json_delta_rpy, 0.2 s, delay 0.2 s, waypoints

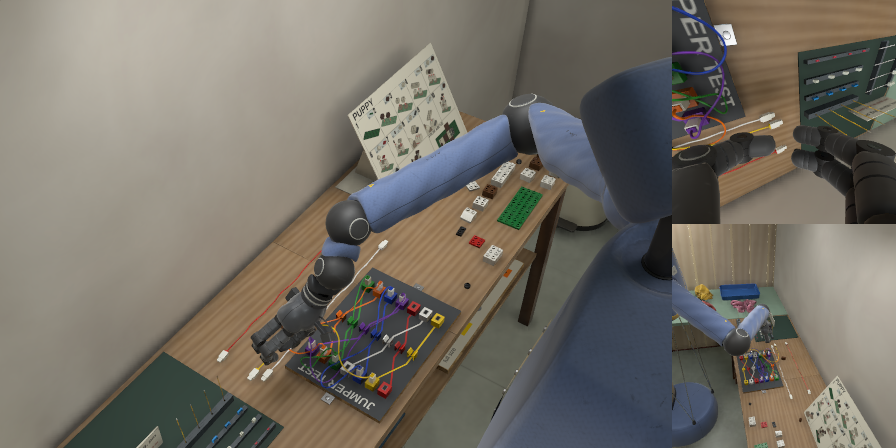R 703 13 108, 31 39 -87, 4 91 42, 19, tips 0 -21 158, 15 20 160, -15 20 160. Base. Camera -81 654 1445, 49 -52 -69, -73 -68 -1

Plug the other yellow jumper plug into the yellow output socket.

{"arm": {"position": {"x": 23.9, "y": -5.8, "z": -50.3}, "rotation": {"roll": -24.0, "pitch": 5.7, "yaw": 12.2}, "grip": 0.13, "thumb": {"thumb_x": 0.0, "thumb_y": -1.1, "thumb_z": 1.0}, "index": {"index_x": 0.0, "index_y": -0.8, "index_z": -0.1}, "middle": {"middle_x": 0.0, "middle_y": -0.2, "middle_z": 0.1}}}
